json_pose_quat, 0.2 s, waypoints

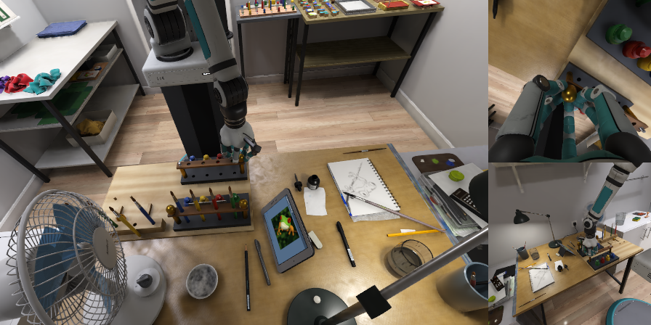R 458 219 108, -1 0 -100, -37 -93 0, 16, tips 0 -19 146, 12 13 139, 3 14 143, -9 10 144, -15 -5 145. Base. Camera 964 244 668, -65 -2 -76, 6 100 -7
{"arm": {"position": [0.458, 0.219, 0.108], "rotation": [0.002, -0.982, 0.190, 0.003], "gripper": 0.016, "thumb": [0.000, -0.019, 0.146], "index": [0.012, 0.013, 0.139], "middle": [0.003, 0.014, 0.143], "ring": [-0.009, 0.010, 0.144], "little": [-0.015, -0.005, 0.145]}, "base": [0.000, 0.000, 0.000]}

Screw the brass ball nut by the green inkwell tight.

{"arm": {"position": [0.457, 0.219, 0.109], "gripper": 0.000, "thumb": [0.000, 0.006, 0.130], "index": [-0.013, 0.005, 0.126], "middle": [-0.007, -0.009, 0.127], "ring": [0.009, -0.012, 0.124], "little": [0.015, 0.007, 0.121]}}
